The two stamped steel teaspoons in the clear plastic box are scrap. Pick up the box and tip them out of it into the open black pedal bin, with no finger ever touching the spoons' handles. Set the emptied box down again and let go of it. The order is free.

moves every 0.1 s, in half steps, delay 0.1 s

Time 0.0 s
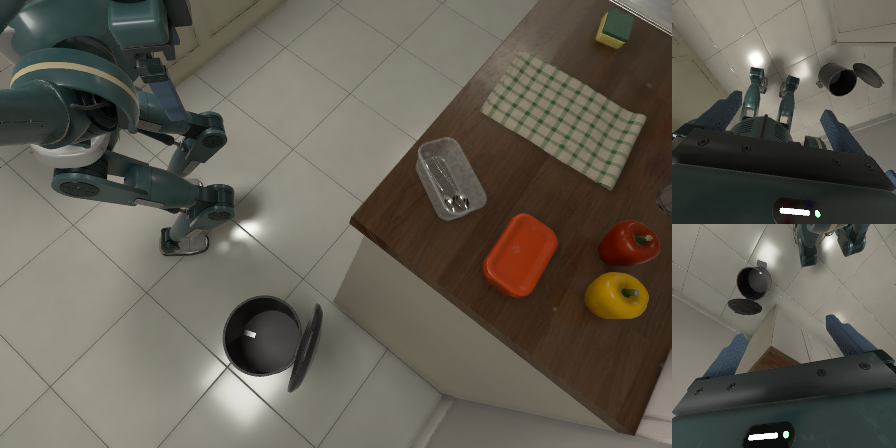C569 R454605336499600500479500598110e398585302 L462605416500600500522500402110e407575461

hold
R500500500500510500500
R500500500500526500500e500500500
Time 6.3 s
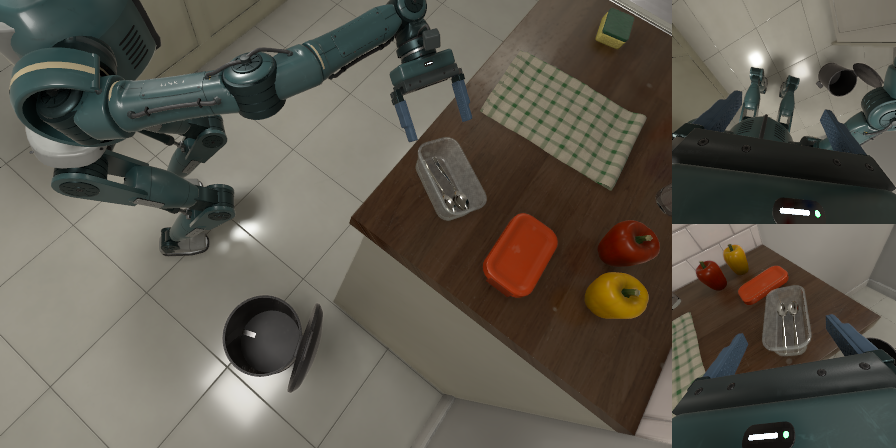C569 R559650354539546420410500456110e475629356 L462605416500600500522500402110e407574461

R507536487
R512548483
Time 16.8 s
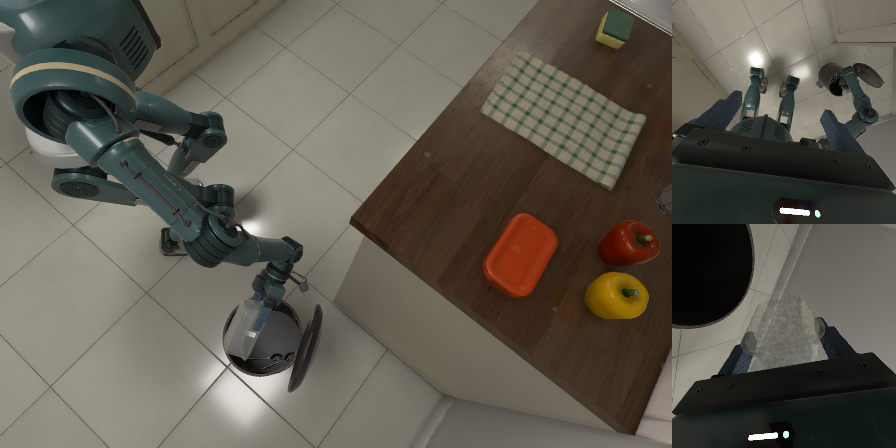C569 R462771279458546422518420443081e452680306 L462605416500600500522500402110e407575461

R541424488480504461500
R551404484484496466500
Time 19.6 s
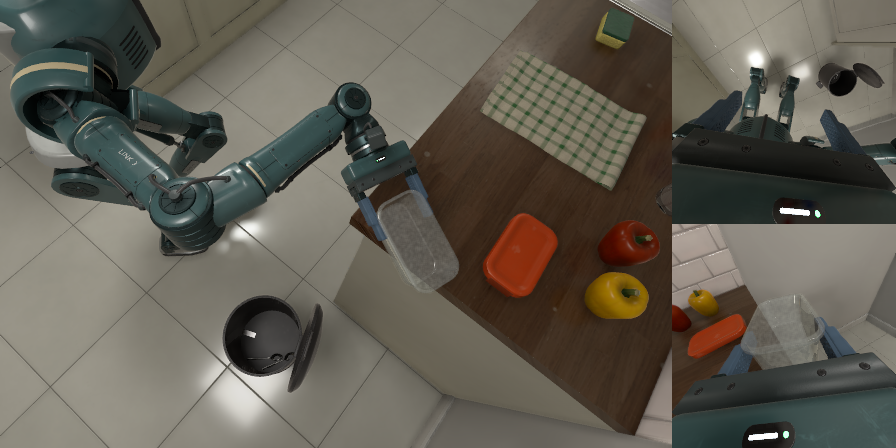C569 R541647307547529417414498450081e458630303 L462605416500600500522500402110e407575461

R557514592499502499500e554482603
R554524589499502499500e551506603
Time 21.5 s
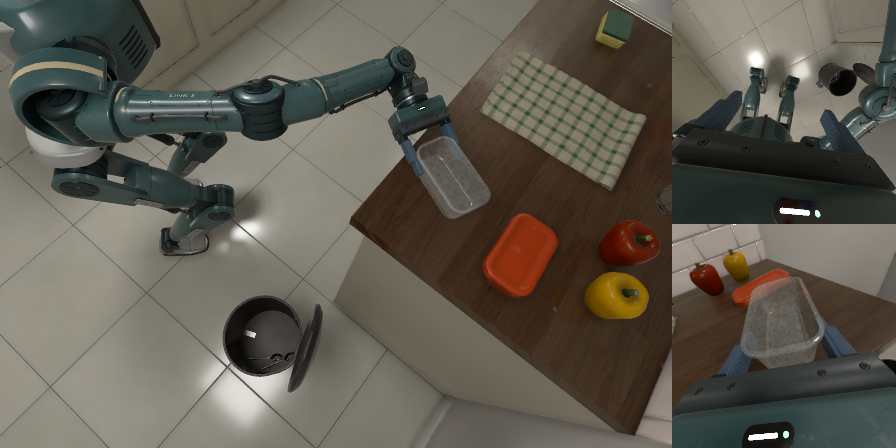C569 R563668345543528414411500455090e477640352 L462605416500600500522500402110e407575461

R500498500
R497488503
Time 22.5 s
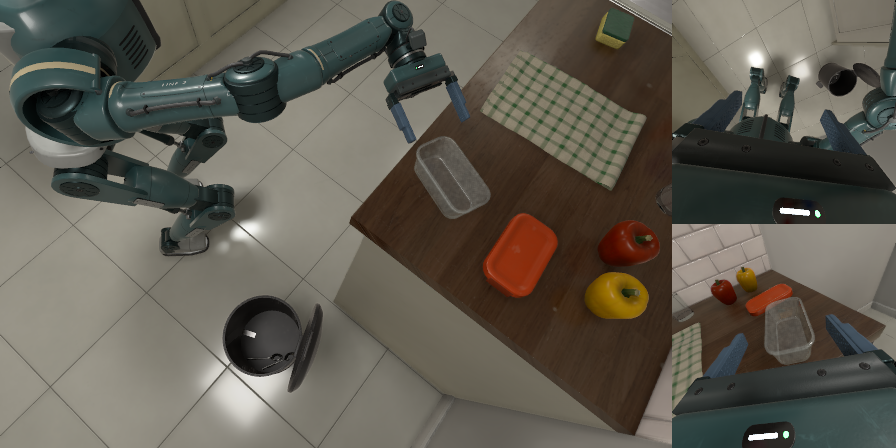C569 R557647357544527414411500455110e475627357 L462605416500600500522500402110e407575461

R490474518
R496488510
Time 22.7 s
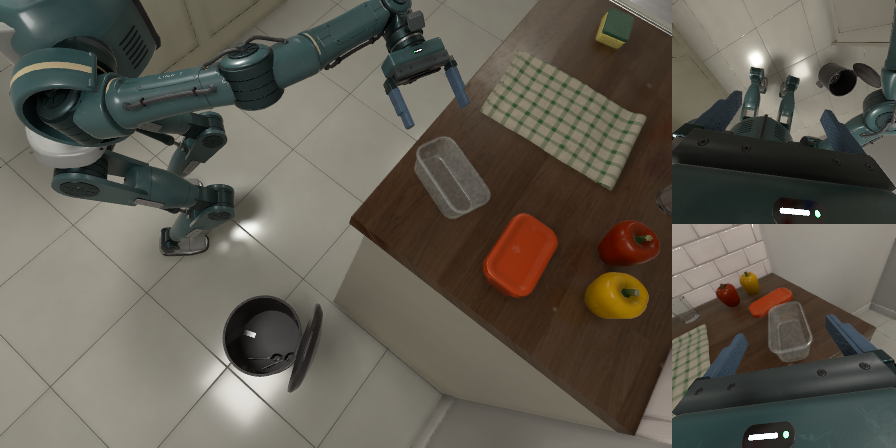C569 R556644359544527414411500455110e474625358 L462605416500600500522500402110e407575461

hold
hold
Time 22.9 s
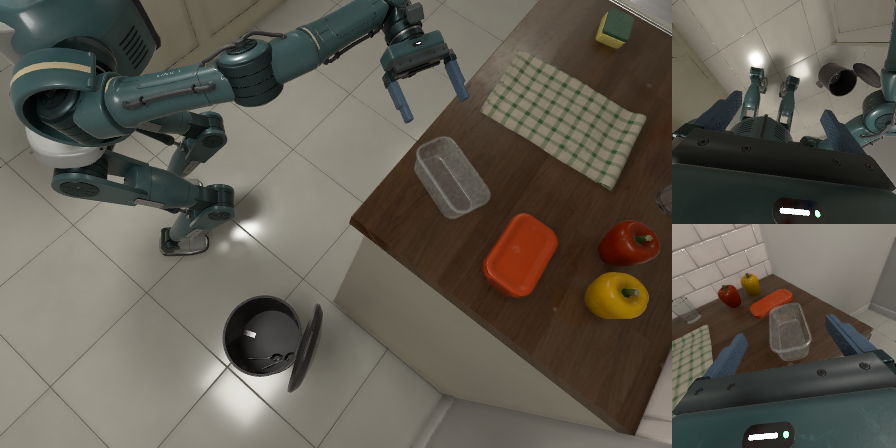C569 R556642360543527414411500455110e474625359 L462605416500600500522500402110e407575461

hold
hold
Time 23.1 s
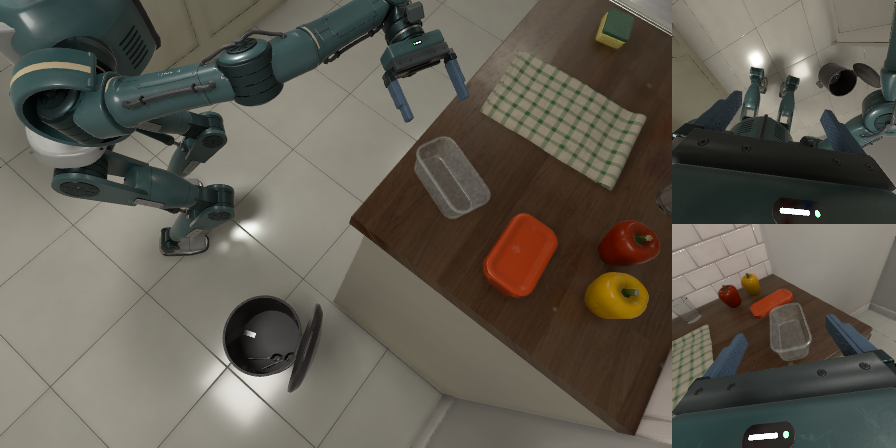C569 R556642360543527414411500455110e474625359 L462605416500600500522500402110e407575461

hold
hold
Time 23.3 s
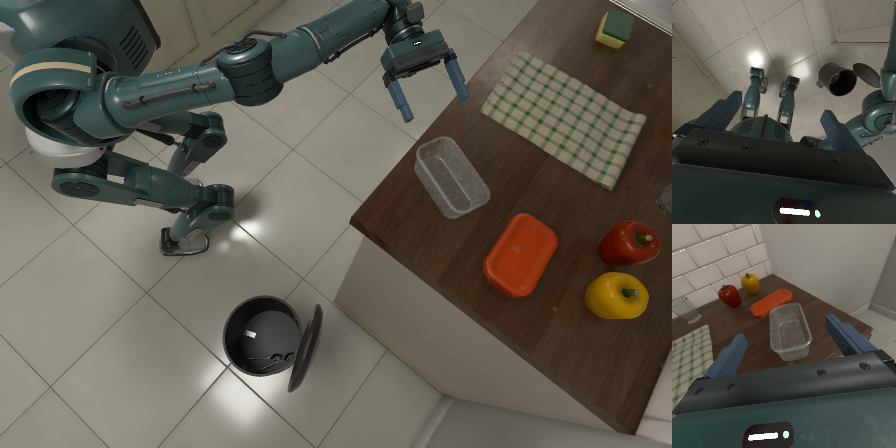C569 R556642360543527414411500455110e474625359 L462605416500600500522500402110e407575461

hold
hold
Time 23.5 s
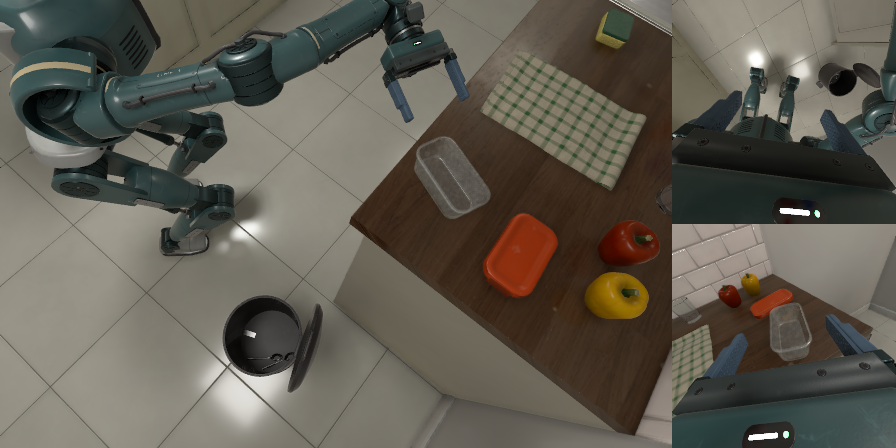C569 R556642360543527414411500455110e474625359 L462605416500600500522500402110e407575461

hold
hold
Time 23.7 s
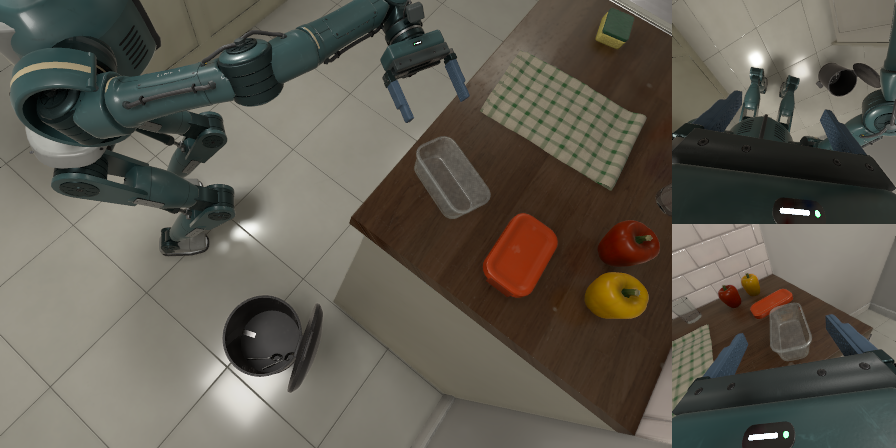C569 R556642360543527414411500455110e474625359 L462605416500600500522500402110e407575461

done
